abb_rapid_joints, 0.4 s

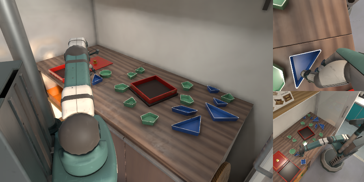R joints -86 67 39 63 -158, 143 744 68, 28 68 -68, -35 -59 -73, 0, tips 45 41 121, 21 51 123, 5 41 64. Torso joints 543. Base. Camera 97 -377 640, 27 79 -56, 95 -32 1
MoveAbsJ [-85.7,67.4,38.7,63.0,-157.9], vmax, fine, tool0;
g_MoveTo 0.0;
Set_thumb [45.2,40.8,121.1];
Set_index [20.6,50.6,122.8];
Set_middle [5.3,40.6,63.6];
Set_torso [543.4];
Set_base [0.0,0.0,0.0];

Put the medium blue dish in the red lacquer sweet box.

MoveAbsJ [-85.8,68.1,39.5,61.1,-157.9], vmax, fine, tool0;
Set_thumb [45.1,40.0,120.5];
Set_index [20.6,50.5,122.7];
Set_middle [5.3,40.6,63.5];
Set_base [0.1,0.0,0.0];
